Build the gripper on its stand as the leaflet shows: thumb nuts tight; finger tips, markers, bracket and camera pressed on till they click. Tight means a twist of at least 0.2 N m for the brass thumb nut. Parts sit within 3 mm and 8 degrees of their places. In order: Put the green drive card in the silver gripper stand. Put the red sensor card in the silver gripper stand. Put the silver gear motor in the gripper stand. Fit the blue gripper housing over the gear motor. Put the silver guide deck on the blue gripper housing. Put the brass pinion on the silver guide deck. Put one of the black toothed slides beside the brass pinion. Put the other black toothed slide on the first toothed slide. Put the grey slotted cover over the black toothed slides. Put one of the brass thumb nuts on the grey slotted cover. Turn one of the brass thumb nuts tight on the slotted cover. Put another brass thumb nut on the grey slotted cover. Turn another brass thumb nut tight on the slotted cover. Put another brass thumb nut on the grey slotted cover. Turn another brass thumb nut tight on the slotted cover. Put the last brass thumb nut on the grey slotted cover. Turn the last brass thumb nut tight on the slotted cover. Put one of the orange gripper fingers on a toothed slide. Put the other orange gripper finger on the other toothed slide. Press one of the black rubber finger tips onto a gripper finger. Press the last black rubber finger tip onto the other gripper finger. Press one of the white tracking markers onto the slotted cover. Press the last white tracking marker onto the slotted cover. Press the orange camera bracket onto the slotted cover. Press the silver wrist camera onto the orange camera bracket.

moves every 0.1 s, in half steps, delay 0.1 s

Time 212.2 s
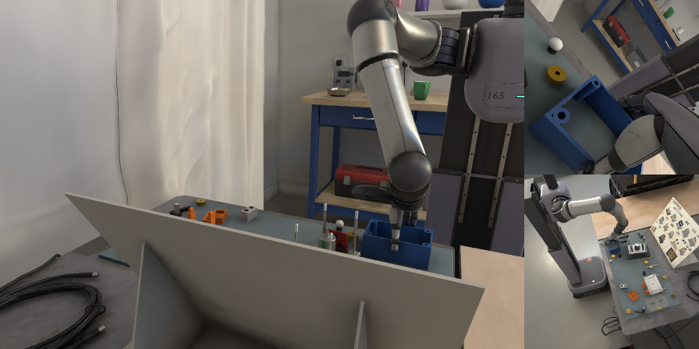C518 R572593427501600500543500590081t513492603i518589603m503589605r490587602e552486439

Rm500494501r500497501
Rt500525503i500483504m500495501r500493502
Rr500494501
hold
Rr500496501
R502498500
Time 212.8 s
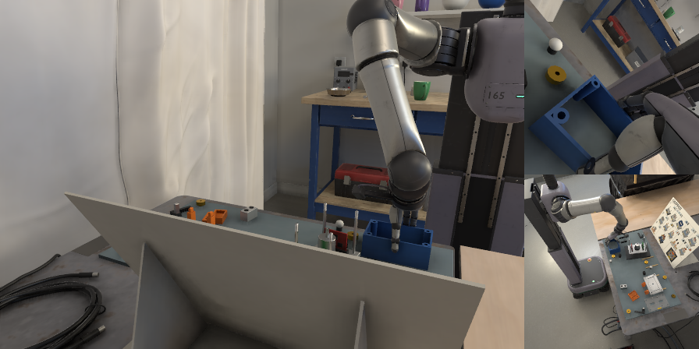C518 R572593427500600500543500590081t512492604i518588604m503586605r490586602e552486439

R502484500
R502462500
R502430500
R502404500e501428535
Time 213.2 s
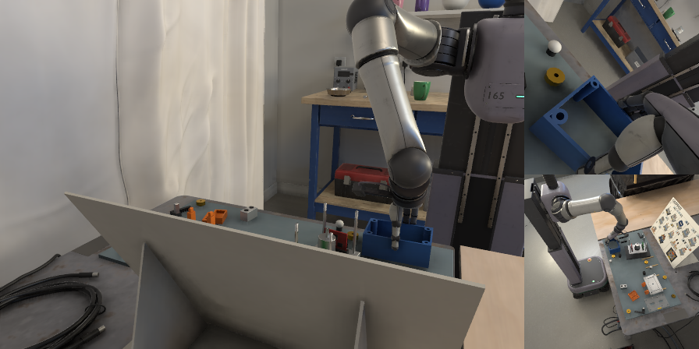C518 R572591427500600500543500590081t512492604i518588604m503586605r489586603e552484440

R502382500e503416546
R498374500500496500500e506416550
R482378488500480500500
R462390476500460500500
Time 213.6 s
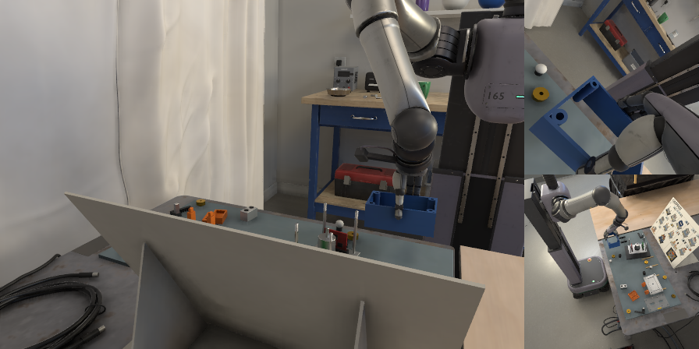C518 R571572426500600500543500590081t512492604i518588604m503586605r489586603e552470447

R433420458500434500500
R411450445502412500500
R397474436502398502500
R391486433500392502500
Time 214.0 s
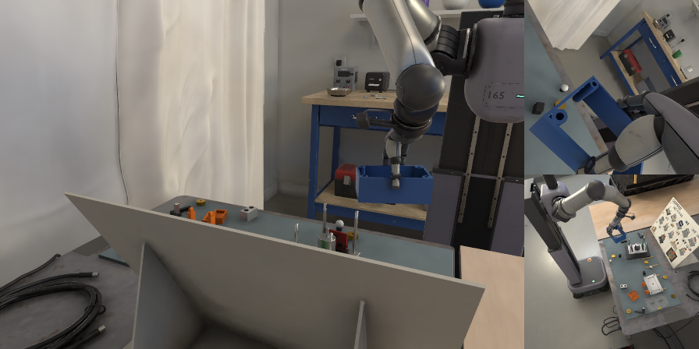C518 R561557421501600499509501600081t512492604i518588604m503586605r489586603e554464450

R391490433500390502500
R393492435500392502500e504504493
R402496441500402502500
R419502449500416502500
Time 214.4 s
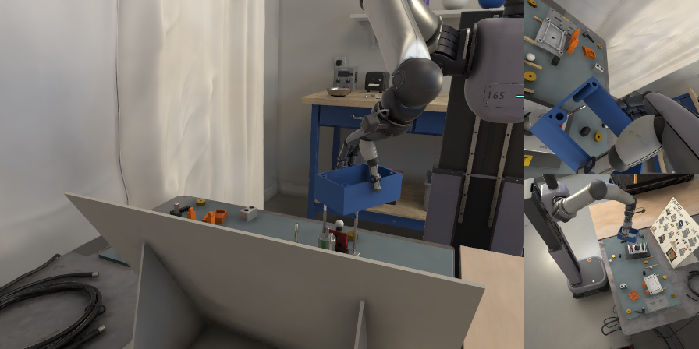C518 R542555409501600500447501585081t512492604i518588604m503586605r489586603e555465448

R446514466500444502500
R473524482498470502500
R493520494
R500510498
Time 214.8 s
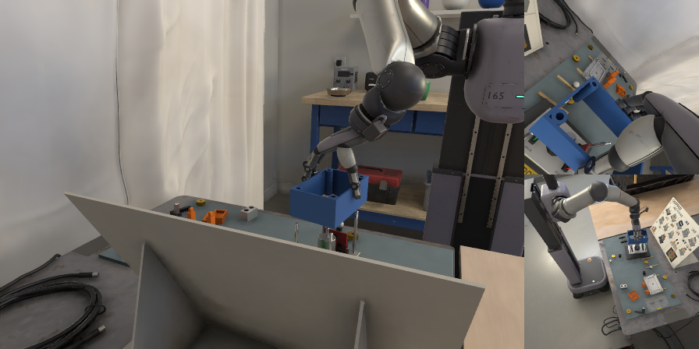C518 R530557402501600500419500559081t512492604i518588604m503586605r489586603e554467448

hold
hold
hold
hold
hold
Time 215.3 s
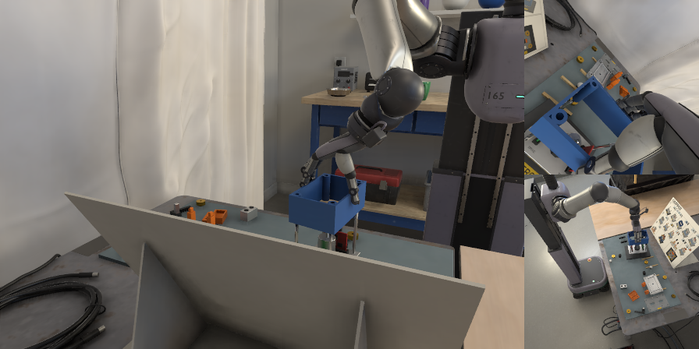C518 R530559402501600500418501558081t512492604i518588604m503586605r489586603e554468447

R504496503
Rt501526502i498484503r501496501
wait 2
R504502501496498499500
R504510501493498496500
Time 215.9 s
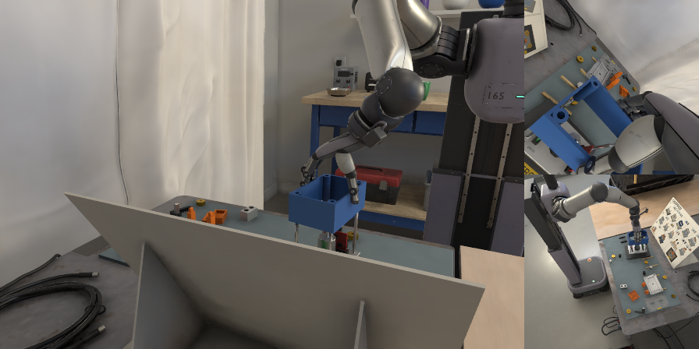C518 R530559402501600500418501558081t513493604i517588604m503587605r490586603e554468447

R504518501
R502524502
R502536500498500500500
R502548500
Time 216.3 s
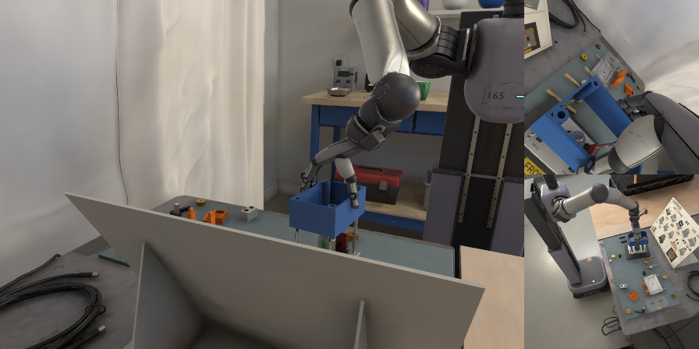C518 R530562402502600497418504557081t513493604i517588604m503587605r490586603e553469448

R504560501
R505570505t498525503i499483504m501494501
R504564503
R504558501
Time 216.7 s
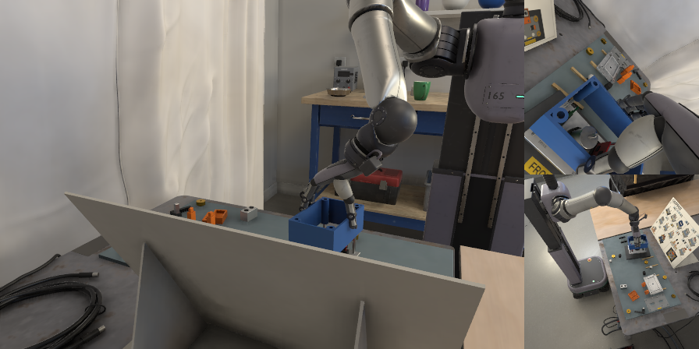C518 R530572402502600496418504557081t513493604i517589604m503587605r490587603e552475444

R504548501
R502534500
R502518502
hold
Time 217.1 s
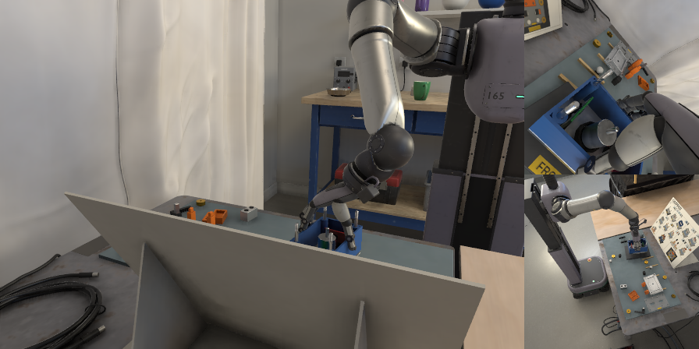C518 R530582402502600496418504557081t513492604i517589604m504587606r490586603e552481441

hold
hold
Rt500513502i500491502m500498500r500498500
Rt500501500i500499500m500500501r500501500
Rt500499500i500502499m500502500r500502500
